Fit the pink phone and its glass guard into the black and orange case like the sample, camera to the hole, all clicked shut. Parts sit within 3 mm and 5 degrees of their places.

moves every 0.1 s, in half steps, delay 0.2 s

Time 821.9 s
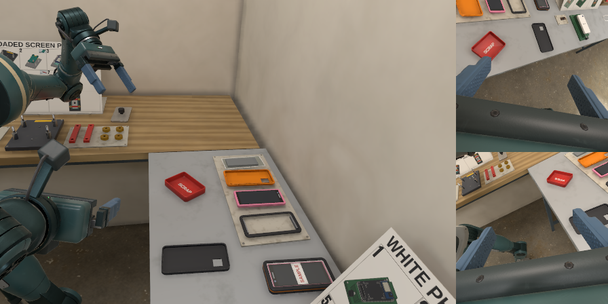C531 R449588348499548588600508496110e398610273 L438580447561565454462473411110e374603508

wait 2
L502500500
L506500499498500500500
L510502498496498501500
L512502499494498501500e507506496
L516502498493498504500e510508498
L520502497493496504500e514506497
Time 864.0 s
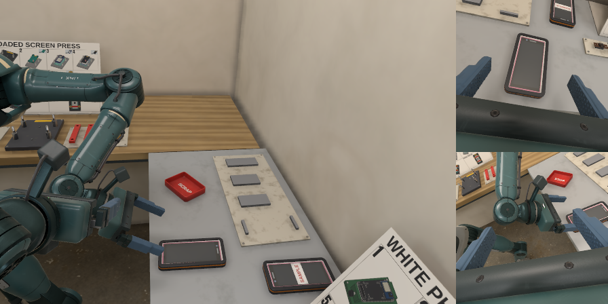C531 R449588348499548588600508496110e399611273 L475636381583554512515500401110e443577442

hold
hold
hold
hold
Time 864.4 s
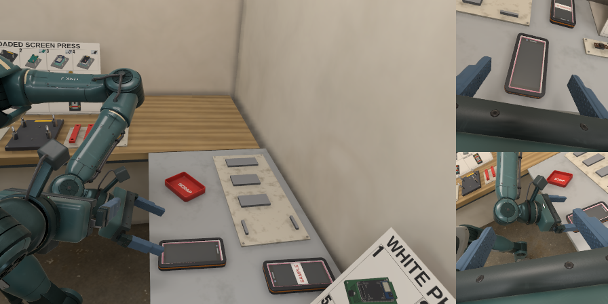C531 R449588348499548588600508496110e399611273 L475636381583554513515500401110e443577442

hold
hold
hold
hold
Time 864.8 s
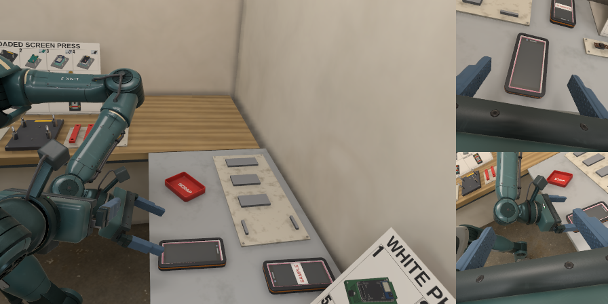C531 R449588348499548588600508496110e399611273 L475636381583554513515500401110e443577442

done
